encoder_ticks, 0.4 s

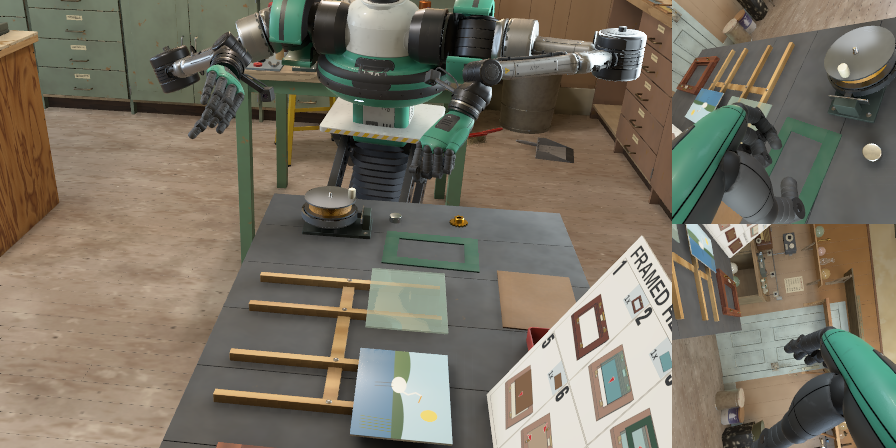R joints 52 60 -38 128 24 -53 7, 582 -191 227, 75 -25 -61, 57 72 40, 96, tips 15 -12 123, 21 106 124, 4 106 125, -13 107 122, -28 104 102. L joints 117 83 -109 138 73 -55 32, 414 193 116, -1 0 -100, -87 49 1, 20, tips 17 -22 106, 17 -71 108, 7 -44 74, -10 -40 66, -22 -39 59. Torso joints 217. Base. Camera 1649 354 644, -86 -24 -45, -28 96 3
2639,2733,1615,3505,2324,1440,2124,96,15,-12,123,21,106,124,4,106,125,-13,107,122,-28,104,102,3383,2992,808,3619,2877,1419,2410,20,17,-22,106,17,-71,108,7,-44,74,-10,-40,66,-22,-39,59,217,0,0,2048

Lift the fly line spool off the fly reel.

2775,2560,1512,3466,2570,1207,2282,96,15,-12,123,21,106,124,4,106,125,-13,107,122,-28,104,102,3382,2992,806,3619,2875,1421,2410,21,17,-23,106,17,-71,108,7,-44,74,-10,-40,66,-21,-39,59,218,0,0,2048
